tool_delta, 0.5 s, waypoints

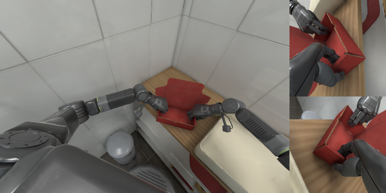R 302 613 333, 6 99 14, -95 2 30, 5, tips 16 46 124, 23 66 125, 6 66 125, -10 44 57, -22 42 51. L 96 609 393, 11 94 33, -95 1 30, 12, tips 16 -32 124, 23 -60 124, 8 -59 124, -10 -43 56, -22 -42 51. Base. Head 22 50. Camera 1448, 0 77 64, 100 0 0

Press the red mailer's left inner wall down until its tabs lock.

R504498509501502500495t503515494i499495499m500496499r500499500l500500500 L500501498513500500488t502474489i499510496m498514493r500500500l500500500 B500500500 E500500
